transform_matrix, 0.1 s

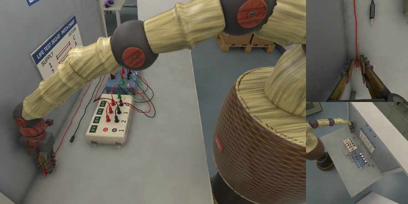R 844 -64 24, 14 7 -99, -98 14 -13, 22. Base. Camera 459 359 730, -7 -73 -68, -100 9 0
matrix: -0.132 -0.981 0.141 0.844 -0.988 0.142 0.065 -0.064 -0.084 -0.130 -0.988 0.024; gripper: 0.022
base: 0.000 0.000 0.000

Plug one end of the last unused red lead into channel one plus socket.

matrix: -0.130 -0.980 0.148 0.844 -0.988 0.141 0.064 -0.064 -0.084 -0.138 -0.987 0.020; gripper: 0.000
